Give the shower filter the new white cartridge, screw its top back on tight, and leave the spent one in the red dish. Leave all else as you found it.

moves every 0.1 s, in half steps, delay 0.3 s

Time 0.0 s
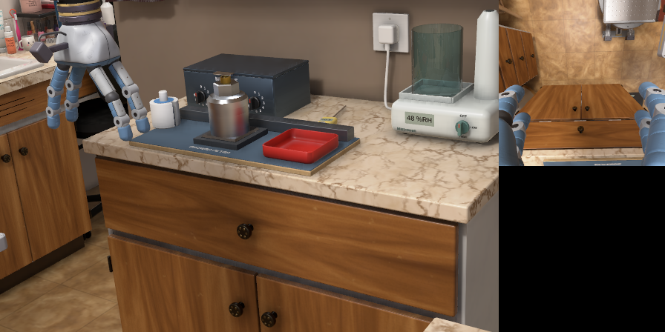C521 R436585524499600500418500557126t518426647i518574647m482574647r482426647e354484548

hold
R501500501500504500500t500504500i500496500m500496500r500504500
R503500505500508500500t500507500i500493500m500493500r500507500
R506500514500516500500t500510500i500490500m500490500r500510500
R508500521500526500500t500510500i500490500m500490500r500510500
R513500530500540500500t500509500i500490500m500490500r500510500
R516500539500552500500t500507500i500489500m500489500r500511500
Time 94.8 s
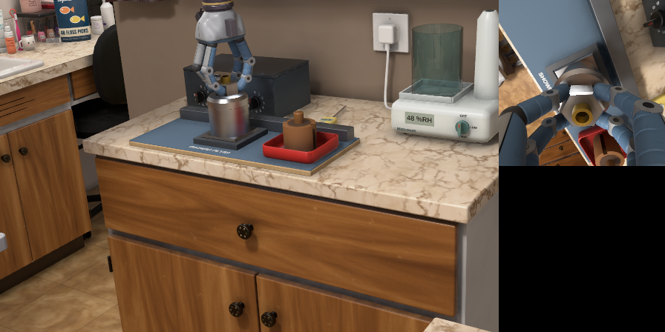C521 R479600624500600500590500544024t519480646i518520646m482521646r482480646e401507582

R499500499500598500500
R499500499500598500500
R500500500503598500500
R500500500503598500500
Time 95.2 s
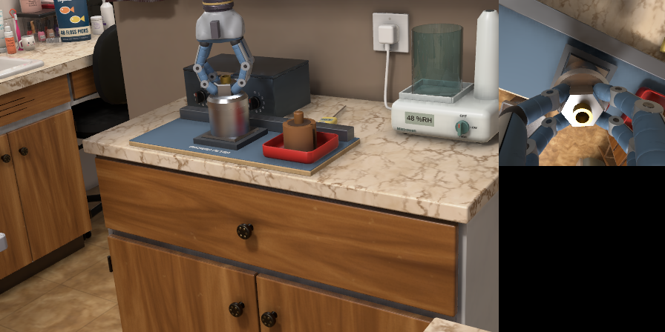C521 R479600624500600500597500474024t519480646i518520646m482521646r482480646e401507582

R500500500500598500500
R500500500500596500500
R500500500500592500500
R499500499501582501500
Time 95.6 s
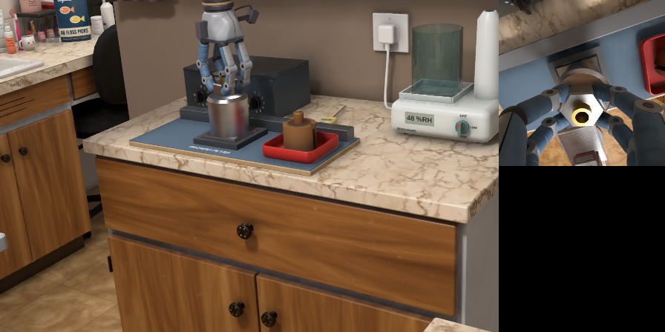C521 R479600624500600500555500417024t519480646i518520646m482521646r482480646e401506582

R500500500500570500500
R500500500500560500500
R500500500500550500500t500522490i500469485m500468485r500531485
R500500500500542500500
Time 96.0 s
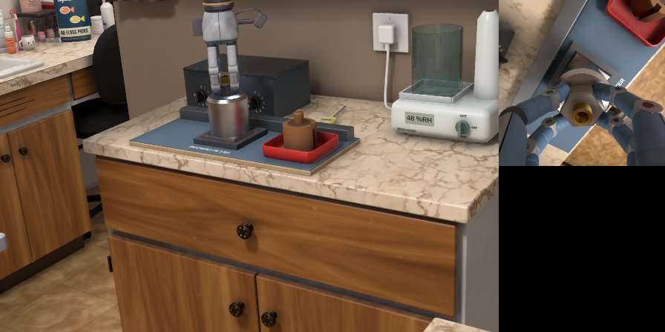C521 R480600624500600500495500400024t519480646i518520646m482521646r482480646e402507582

R500500500500536500500t500523490m500467484r500532485
R500500500501530499500
R500500500501524499500r500531485
R500500500500518500500t500524489m500465483
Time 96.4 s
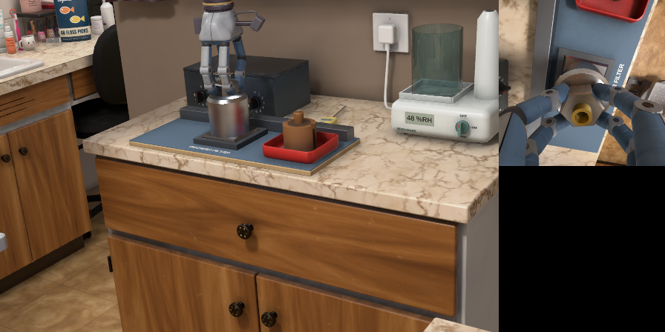C521 R480600624500600500462500407024t519479646i518519646m482521646r482480646e402507582

hold
hold
R499498499500508500500t501520492i500476489m500471488r500524489
R499498499500504500500t500507498i500491497m500490497r500509497
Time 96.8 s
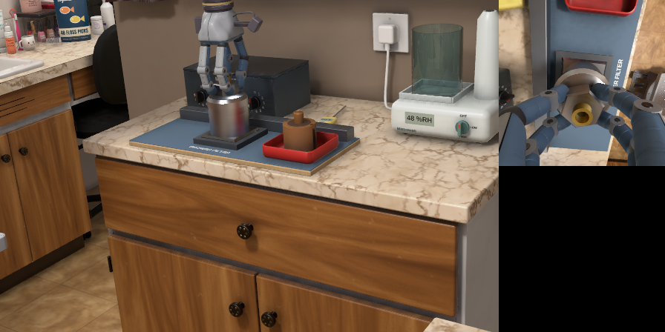C521 R480600624500600500454500411024t518478646i518519646m482522646r482481646e401507582

R500498500500498500500t500499500i500501500m500500501r500500501
R500498500500494500500m500501500r500499500
R500498500500494500500t500499500m500501500
R500498500500494500500i500500499r500500499
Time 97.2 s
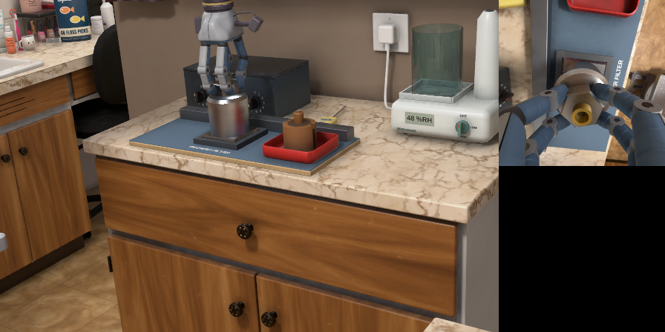C521 R480600624500600500456500410026t518478647i518519646m482523646r482480646e401507582

R500496500t500497500i500502500m500503500r500499500
R500492500t500493500i500508500m500506500r500493500
R500476500t500490500i500513500m500509500r500488500
R500460500t500489500i500514500m500511500r500485500
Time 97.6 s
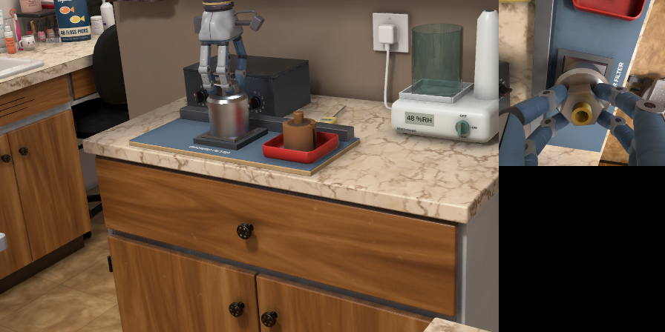C521 R480600624500600500462500407030t518476647i518522646m482524647r482478647e401507582

R500448500t500489500i500512500m500512500r500487500
R500442500t501490500i500510500m500511500r500489500
R494440497
R487442494
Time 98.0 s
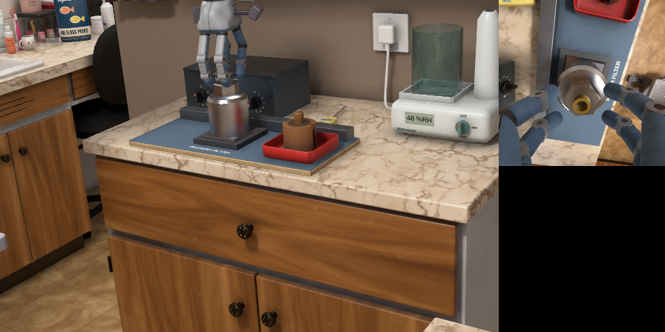C521 R479594624500600500462500408054t518465647i518535646m482534647r482466647e400505581

R471454485t500499500
R456470477
R447484472
R449496473
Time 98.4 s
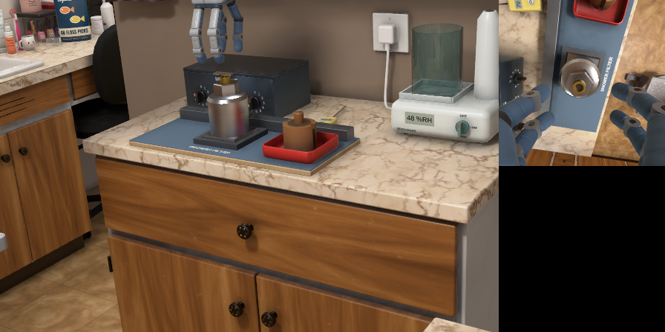C521 R477581623500600500462500408069t519457647i518542646m482543647r482457647e397503579

R458500478
R471500485
R485500492
hold
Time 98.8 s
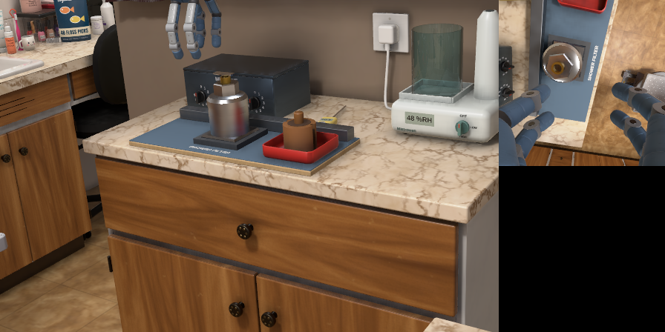C521 R467578617501600500462500408070t519457647i518542646m482543647r482457647e387496574

hold
R500500500
hold
hold
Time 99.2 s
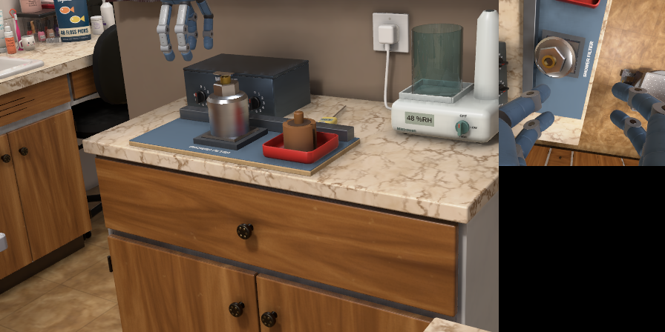C521 R464579615500600500462500408070t519457647i518542646m482543647r482457647e384494572

hold
hold
hold
hold
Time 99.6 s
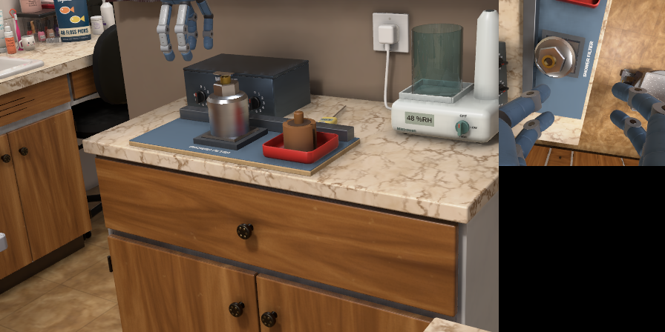C521 R464579615500600500462500408070t519457647i518542646m482543647r482457647e384494572

hold
hold
hold
hold
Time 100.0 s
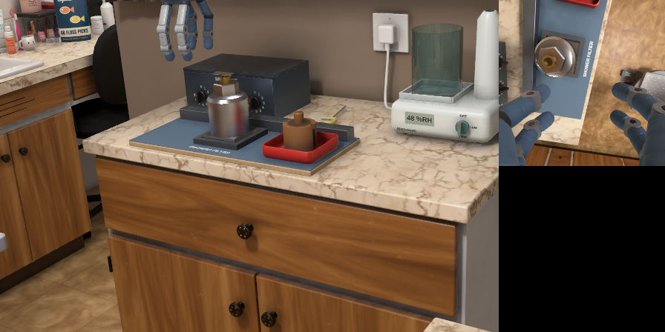C521 R464579615500600500462500408070t519457647i518542646m482543647r482457647e384494572

done
